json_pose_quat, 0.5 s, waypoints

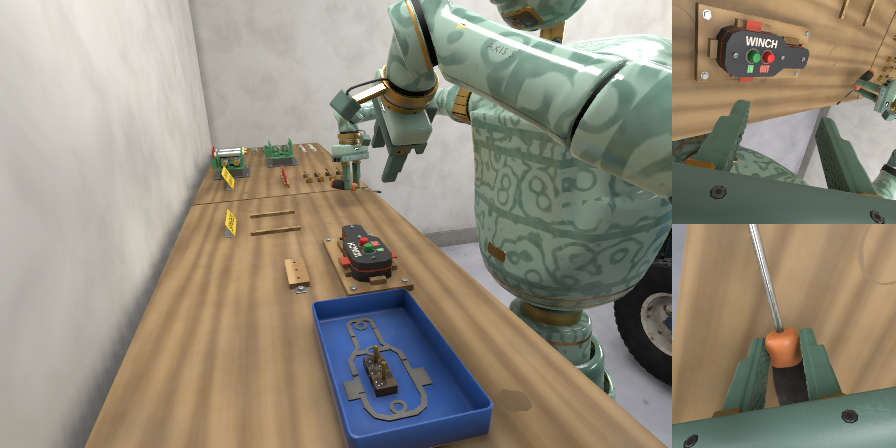R 356 -444 68, 0 11 -99, 85 52 6, 27. L 434 100 257, 0 -66 -75, 0 -75 66, 56. Base. Camera 619 662 375, -17 -92 -35, -98 20 -5
{"right": {"position": [0.356, -0.444, 0.068], "rotation": [0.027, -0.487, -0.872, -0.050], "gripper": 0.027}, "left": {"position": [0.434, 0.100, 0.257], "rotation": [0.352, 0.936, 0.002, -0.001], "gripper": 0.056}, "base": [0.000, 0.000, 0.000]}

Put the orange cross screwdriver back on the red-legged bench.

{"right": {"position": [0.346, -0.499, 0.016], "rotation": [0.003, -0.637, -0.771, -0.005], "gripper": 0.000}}
